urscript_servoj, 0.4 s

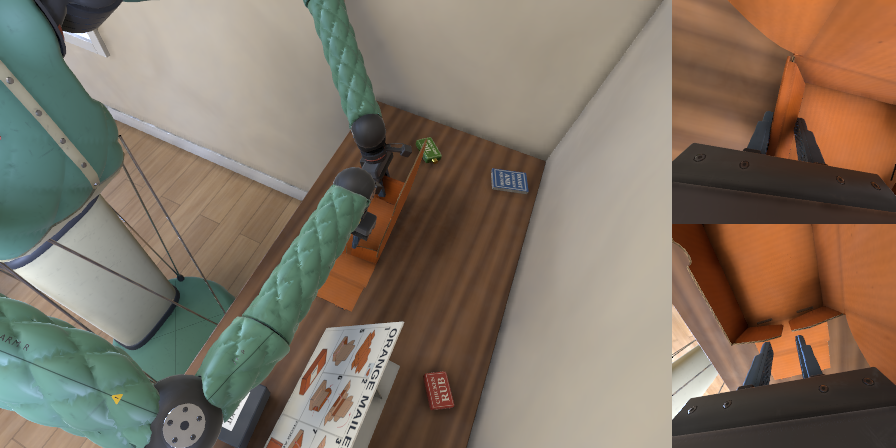R joints 61 -2 -93 88 61 -87 2, 572 317 955, -1 0 -100, 100 -1 -1, 32. L joints 37 81 -77 112 46 -43 54, 575 553 897, 34 1 -94, 5 -100 1, 31. Torso joints 923. Base. Camera 748 -139 1801, -22 48 -85, 88 46 3
servoj([1.0668, -0.0331, -1.6204, 1.5324, 1.0656, -1.5214, 0.0311]) # right
rq_move(180) # right
servoj([0.6442, 1.4144, -1.3410, 1.9622, 0.7956, -0.7553, 0.9338]) # left
rq_move(183) # left
set_torso([0.923])
set_base([0.000, 0.000, 0.0000])

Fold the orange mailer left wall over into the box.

servoj([1.0084, 0.0717, -1.5561, 1.6576, 1.0045, -1.5841, 0.4998]) # right
rq_move(254) # right
servoj([0.5088, 1.4384, -1.3125, 2.0137, 0.1992, -0.6660, 1.4015]) # left
rq_move(216) # left
set_base([0.000, 0.000, 0.0003])
